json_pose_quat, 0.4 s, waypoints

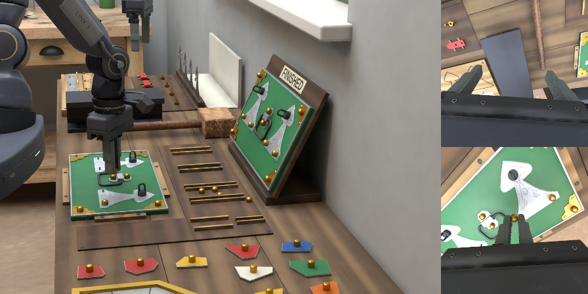R 379 -37 61, 1 0 -100, -24 -97 0, 12. L 330 450 228, 0 0 -100, 0 -100 0, 110. Base. Camera 775 -1411 590, -12 94 -32, 99 13 1
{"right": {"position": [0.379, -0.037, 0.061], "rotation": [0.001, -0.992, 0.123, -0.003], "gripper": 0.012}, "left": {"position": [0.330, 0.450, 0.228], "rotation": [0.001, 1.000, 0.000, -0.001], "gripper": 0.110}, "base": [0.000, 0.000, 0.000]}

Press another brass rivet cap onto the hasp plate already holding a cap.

{"right": {"position": [0.355, -0.049, 0.049], "rotation": [0.000, -0.995, 0.097, -0.002], "gripper": 0.000}}
